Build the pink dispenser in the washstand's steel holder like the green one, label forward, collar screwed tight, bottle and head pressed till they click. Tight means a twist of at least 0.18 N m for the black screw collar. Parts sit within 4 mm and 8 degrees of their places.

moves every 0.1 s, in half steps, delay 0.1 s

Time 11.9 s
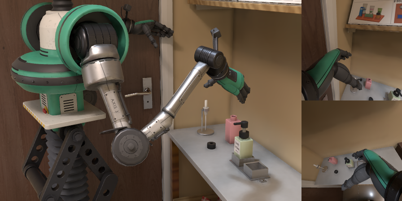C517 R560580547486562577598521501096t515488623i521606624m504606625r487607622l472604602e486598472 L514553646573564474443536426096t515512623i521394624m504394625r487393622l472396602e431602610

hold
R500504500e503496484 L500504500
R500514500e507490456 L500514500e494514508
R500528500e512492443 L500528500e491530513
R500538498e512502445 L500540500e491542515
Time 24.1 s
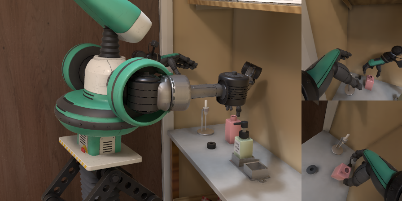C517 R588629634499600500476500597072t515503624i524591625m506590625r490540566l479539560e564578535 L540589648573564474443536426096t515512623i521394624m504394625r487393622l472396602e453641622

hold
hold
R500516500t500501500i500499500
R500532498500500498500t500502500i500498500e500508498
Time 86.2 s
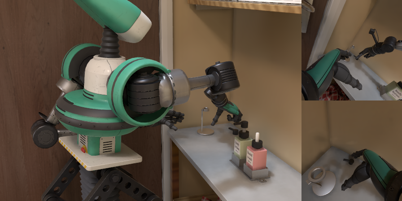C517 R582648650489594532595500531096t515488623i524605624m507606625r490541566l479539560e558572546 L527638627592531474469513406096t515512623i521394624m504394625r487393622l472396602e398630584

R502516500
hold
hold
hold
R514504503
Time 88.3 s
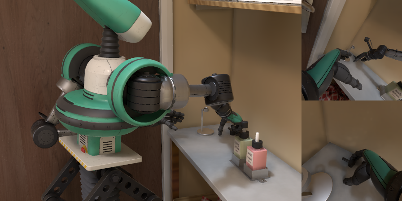C517 R587659651489594533595500531066t515504625i524585626m506585625r490541566l479539560e555582550 L527638627592531474469513406096t515512623i521394624m504394625r487393622l472396602e398630584

Rt500511500i500495500m500495500
Rt500510500i500495500m500495500
Rt500509500i500496500
Rt500501499i500495499m500496499l500500499
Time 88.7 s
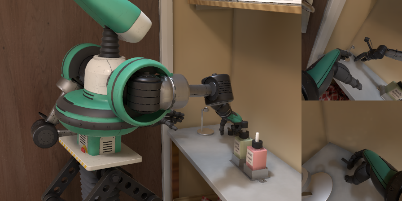C517 R587659651489594533595500531046t515515625i524577626m506576626r490541566l479539560e555582550 L527638627592531474469513406096t515512623i521394624m504394625r487393622l472396602e398630584

Rt500500499i500499500m500499500
Rt500502500
Rt500502500i500498500m500498500
Rt500505500i500494500m500495500
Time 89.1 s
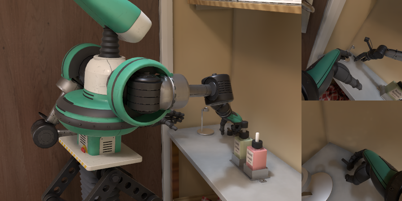C517 R587659651489594533595500531041t515518624i524575626m506574625r490541566l479539559e555582550 L527638627592531474469513406096t515512623i521394624m504394625r487393622l472396602e398630584

Rt500505500i500494500m500495500
Ri500494500m500495500
Rt500504500i500494500m500495500
Rt500504500i500494500m500495500
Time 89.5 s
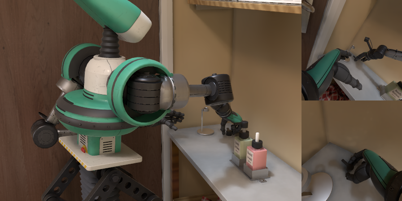C517 R587659651489594533595500531029t515523624i524567626m506567625r490541566l479539559e555582550 L527638627592531474469513406096t515512623i521394624m504394625r487393622l472396602e398630584

Rt500504500i500494500m500495500
Rt500504500i500494500m500495500
Rt499500500i500498500m500495500
Rt500501499i500497499m500499499
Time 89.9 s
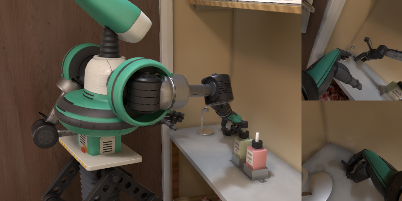C517 R587659651489594533595500531021t515525625i524561626m506562626r490541566l479539559e555582550 L527638627592531474469513406096t515512623i521394624m504394625r487393622l472396602e398630584

Rt500508498i499496498m500498498
Rt501514497i499494498m500496498r500500497l500500498
Rt502517496i499493498m500494498l501500497
Rr500500497
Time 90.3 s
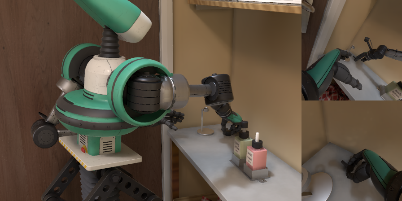C517 R587659651489594533595500531019t515527624i524560626m506561625r490541564l479539558e555582550 L527638627592531474469513406096t515512623i521394624m504394625r487393622l472396602e398630584

Ri498491497m500493497r500500497l501501497
hold
Rr500500497l500500498
Rt501511498i499493498m499495498l500500499
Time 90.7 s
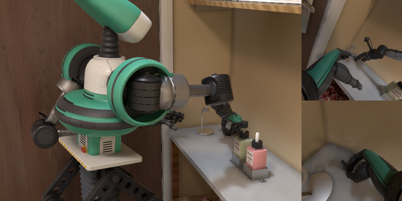C517 R587659651489594533595500531019t515527624i524560626m507561625r490540560l479540554e555582550 L527638627592531474469513406096t515512623i521394624m504394625r487393622l472396602e398630584

Rt500504499i500498499m500498499r500500501
Rt500499500i500501500m500501500l500500501
Ri500502500m500502500
Rt500499500i500502500m500502500
Rt500498500i500502500m500502500
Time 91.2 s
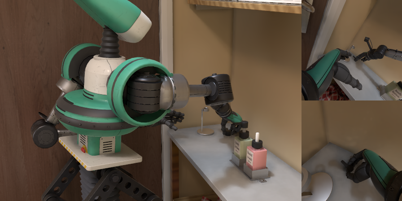C517 R587659651489594533595500531022t515525624i524562626m506563625r490540561l479540555e555582550 L527638627592531474469513406096t515512623i521394624m504394625r487393622l472396602e398630584

Rt500494500i500507500m500507500r500500501l501500501
Ri499509500m500508500r500500502l500500502
Rt500497500
Rt500501500r500500502l500500502
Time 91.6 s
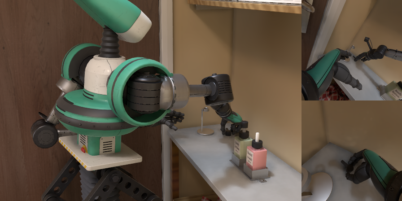C517 R587659651489594533595500531033t515521624i524569626m506569625r490540562l479539556e555582550 L527638627592531474469513406096t515512623i521394624m504394625r487393622l472396602e398630584

Rr500500502
R498500500500510500500r500500502l500500502
R498500500500522500500r500500502
R496498500500530500500e487512515
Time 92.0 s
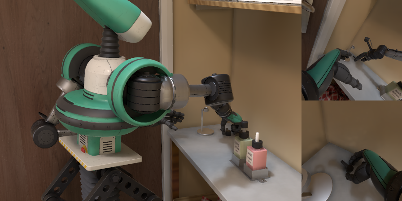C517 R587659651490594533596500528035t515522624i524572626m506572625r490540565l478539558e554583550 L527638627592531474469513406096t515512623i521394624m504394625r487393622l472396602e398630584

R498498500500532500500l501500501e485520515
R496500500500532500500e481524519
R498502498498532500500e477524521
R498500500498528500500e475524520
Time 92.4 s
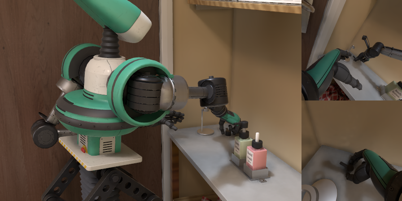C517 R587659651498594535600500506035t515522624i524572626m506572625r490540566l479539560e551586553 L527638627592531474469513406096t515512623i521394624m504394625r487393622l472396602e398630584

R498500500500524500500
R498500500500514498500
hold
hold
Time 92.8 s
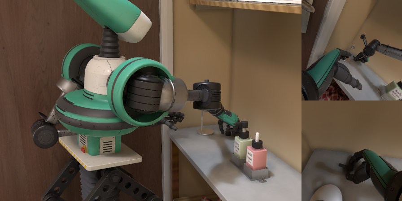C517 R587659651504594534599500489035t515522624i524572626m506572625r490540566l479539560e547589557 L527638627592531474469513406096t515512623i521394624m504394625r487393622l472396602e398630584

Rt500503500i500496500m500497500
Rt500505500i500494500m500495500
Ri500494500
Rt500504500i500494500m500495500
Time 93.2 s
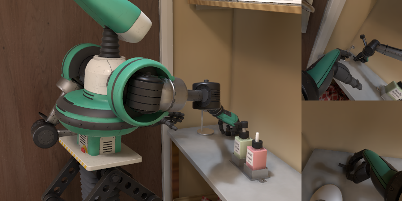C517 R587659651504594534599500488030t515524624i524569626m506569625r490540566l479539560e547589557 L527638627592531474469513406096t515512623i521394624m504394625r487393622l472396602e398630584

Rt500504500i500494500m500495500
Rt500504500i500494500m500495500
Rt500499500i500499499m500495500
Rt500504499i500497499m500499499
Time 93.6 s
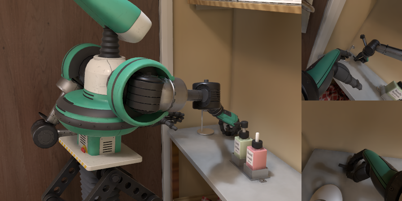C517 R587659651504594534599499489021t515527625i524563626m506564626r490540566l479539560e547589557 L527638627592531474469513406096t515512623i521394624m504394625r487393622l472396602e398630584

Rt501511497i499495498m500498498r500500498l500500498
Rt501515496i499493498m500497498r500500497
Rt501511497i499494498r500500497l501500497
Rr500500497
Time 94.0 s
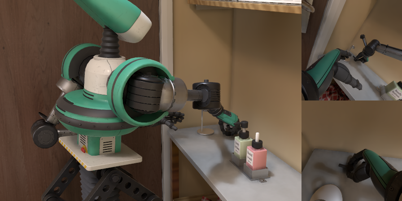C517 R587659651504594534599500489019t515528624i524562626m506563625r490540564l479539558e547589557 L527638627592531474469513406096t515512623i521394624m504394625r487393622l472396602e398630584

Rm500495498r500500497l501500498
Ri499493498r500500497l500500498
Rt502511497r500500497l500500498
R500496500r500500497l500500498e502506496
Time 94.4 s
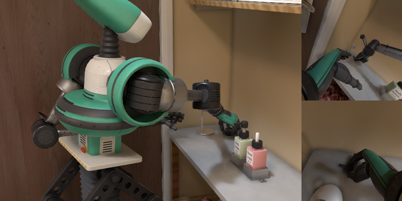C517 R587659651504594534599500489019t515528624i524562625m507563625r490540560l479539555e547589557 L527638627592531474469513406096t515512623i521394624m504394625r487393622l472396602e398630584

R500474500500494502500t502512497l500501498e513504485
R500450498500488502500i498493498r500501498l500501498e528498470
R505428486500482500500m499495498e543486453
R506420472500474500500t502514497i498492498m499494498l500501499
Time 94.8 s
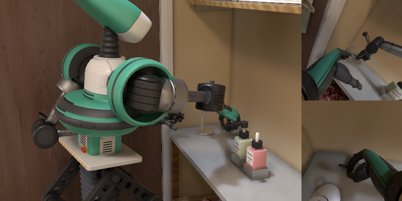C517 R587652651502594534600500495019t515529624i524562625m507563625r491541558l479540552e550590554 L527638627592531474469513406096t515512623i521394624m504394625r487393622l472396602e398630584

R507414452502468500500t502514496r499501499l500501499
R506418432500466500500
R507422424500464500500r499501499
R509424424500462502500e541462392
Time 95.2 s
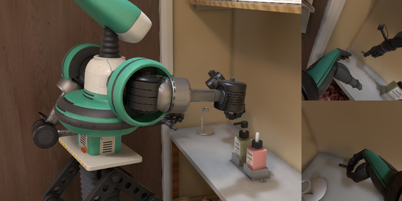C517 R588634639495594534598499518019t515529624i524562626m506563625r490542557l478541551e562584536 L527638627592531474469513406096t515512623i521394624m504394625r487393622l472396602e398630584

R509430422500460502500e529466394
R507438422500460502500e518472399
R507446422500462502500e510476404
R507452422500462502500
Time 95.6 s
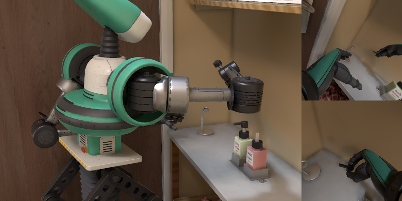C517 R589620623485594531590499545019t515529624i524562626m506563625r490542556l478541551e569577514 L527638627592531474469513406096t515512623i521394624m504394625r487393622l472396602e398630584

R507456422500462502500
R507462422500462502500
R507468424500462502500
R507472424500460502500
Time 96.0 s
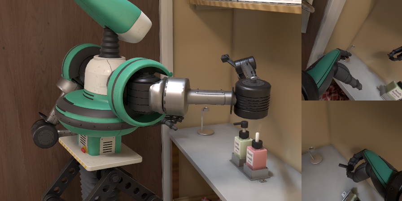C517 R590611606477594525574500567019t515529624i524562626m506563625r490542556l478541551e569574495 L527638627592531474469513406096t515512623i521394624m504394625r487393622l472396602e398630584

R507476424500460502500
R507482422500462502500
R507488422500462502500
R507496424500462502500e484500461
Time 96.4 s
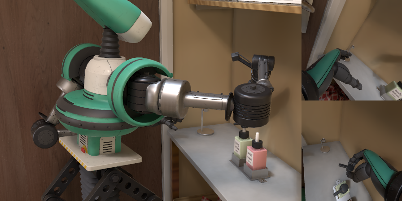C517 R591606589471594518552500585019t515529624i524562626m506563625r490542556l478541551e565575482 L527638627592531474469513406096t515512623i521394624m504394625r487393622l472396602e398630584

R507504424500462502500
R505510424500462502500
R505520424500462502500
R507526424500462502500
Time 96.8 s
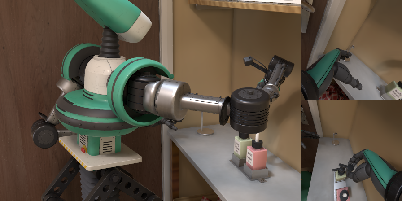C517 R592607572467594509526500596019t515529624i524562626m506563625r490542556l478541551e562575474 L527638627592531474469513406096t515512623i521394624m504394625r487393622l472396602e398630584

R507526426500462502500
R504528432500464502500
R503530452498468500500
R502530474498474500500
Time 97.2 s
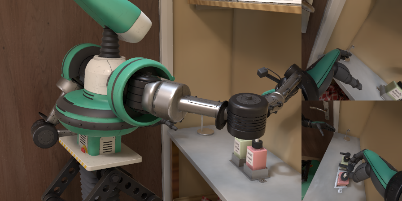C517 R593613557466594501500499600019t515529624i524562626m506563625r490542556l478541551e559578470 L527638627592531474469513406096t515512623i521394624m504394625r487393622l472396602e398630584

R501518492
R500506498500496502500
hold
R498500500
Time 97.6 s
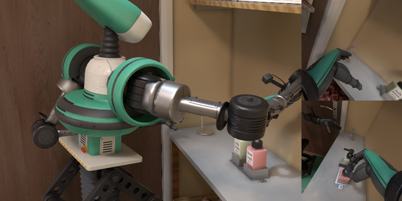C517 R593616555465594497490499600019t515529624i524562626m506563625r490542556l478541551e560579471 L527638627592531474469513406096t515512623i521394624m504394625r487393622l472396602e398630584

R498502502t502516495i498489496m500493497r500501500
R494508502498494496500t502523492i498486495m500490496
R492516503498490494500t503524492i498485495m500489496
R492522503500492496500t503525492
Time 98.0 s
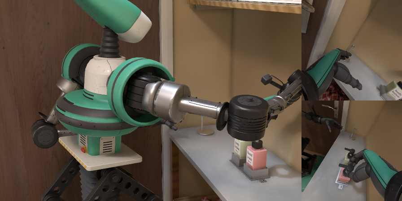C517 R592617555467594496487500599018t515529624i524562626m506562625r490543556l478541551e560579471 L527638627592531474469513406096t515512623i521394624m504394625r487393622l472396602e398630584

R496526502t503525491r500501499e500500500
R498530500
R496534498
R496530498498500500500
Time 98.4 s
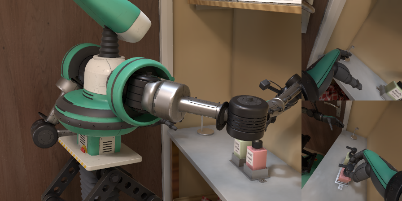C517 R592621555469595496485500599017t515530624i525561626m506562625r490543556l478541551e560580471 L527638626592530474469514406096t515512623i521394624m504394625r487393622l472396602e398630584

hold
hold
R498506498
R500494500
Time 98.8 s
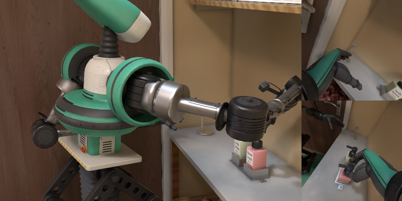C517 R592622555469595496485500599017t515530624i525561626m506562625r490543556l478541551e560580471 L527638627592531474469513406096t515512623i521394624m504394625r487393622l472396602e398630584

R500494500
hold
Rt502518495i497490497m499492497
Rt503517495
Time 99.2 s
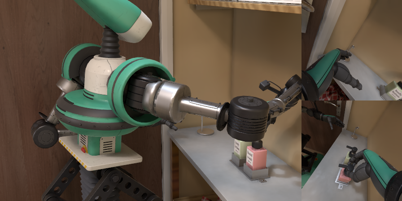C517 R592622555469595495485501599017t514530624i525561626m506562625r490543556l478541551e560580471 L527638627592531474469513406096t515512623i521394624m504394625r487393622l472396602e398630584

Rt502514496i498492497m500493497
Rt501505499i500497499m501498499
Rt501500500i501500500m501500500
Rt500499500i500501500m500501500
Rt500499500i500502500m500502500
Rt500498500i500502500m500502500
Rt500495500i500507500m500506500r500499501l500499501
Rt501495500m500506500r500499502l501498503
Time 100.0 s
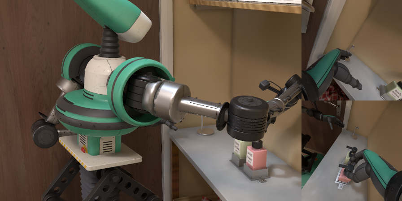C517 R592621555469595495485501599024t514526624i525565626m506566625r490543556l478541551e560580471 L527638627592531474469513406096t515512623i521394624m504394625r487393622l472396602e398630584

Rt501498500i499505499m500504500r500498506l501498505
Rm500501500r500499504
R500496500t500499500i499502500m500501500r500497504
R502474502t500498500m500502500r500498503l500500502
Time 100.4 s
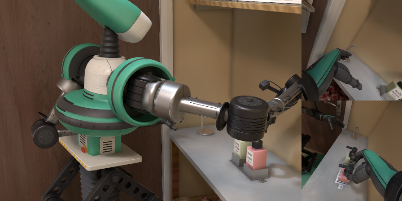C517 R592621555469595495485501599033t515523624i524571625m506571625r490541561l479539556e560580471 L527638627592531474469513406096t515512623i521394624m504394625r487393622l472396602e398630584

R500452504t500497500i500502500m500503500r500499503
R475448514t500496500i500503500m500504500l500500502
R444456524t500498500i500502500m500502500r500500502l500500502
R420464533t500496500i500505500m500504500r500501502
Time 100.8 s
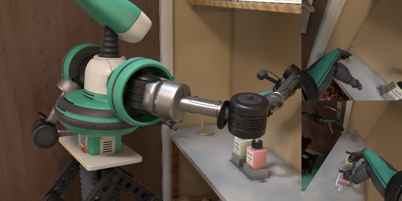C517 R588612558469595495485501599040t515519624i524574626m506574626r490539564l478539558e560578471 L527638627592531474469513406096t515512623i521394624m504394625r487393622l472396602e398630584

R409470536t500498500i500502500m500502500
R412474534t500496500i500504500m500504500e497488492
R422476531t500498500i500502500m500502500e498488496
R438482524t500497500i500502500m500502500e500492500
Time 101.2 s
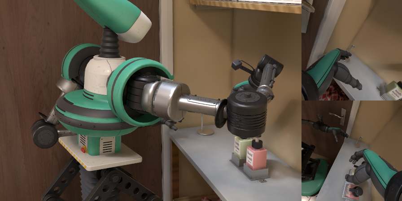C517 R570606565469595494485501599047t515516624i524578626m506578626r490540566l478539559e559576469 L527638627592531474469513406096t515512623i521394624m504394625r487393622l472396602e398630584

R455486517i500501500
R475494508
hold
hold
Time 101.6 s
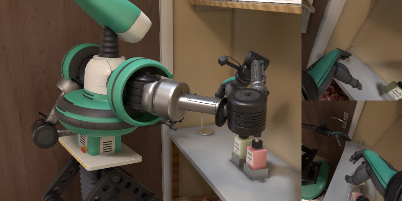C517 R562604568469595495485501599050t514514624i524579626m507579626r490540566l478539559e559575469 L527638627592531474469513406096t515512623i521394624m504394625r487393622l472396602e398630584

hold
hold
hold
hold
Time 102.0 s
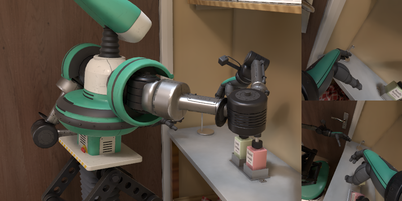C517 R562604568469595495485501599050t514514624i524579626m507579626r490540566l478539559e559575469 L527638627592531474469513406096t515512623i521394624m504394625r487393622l472396602e398630584

hold
hold
hold
hold
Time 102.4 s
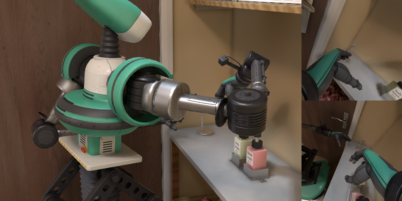C517 R562604568469595495485501599050t514514624i524579626m507579626r490540566l478539559e559575469 L527638627592531474469513406096t515512623i521394624m504394625r487393622l472396602e398630584

done
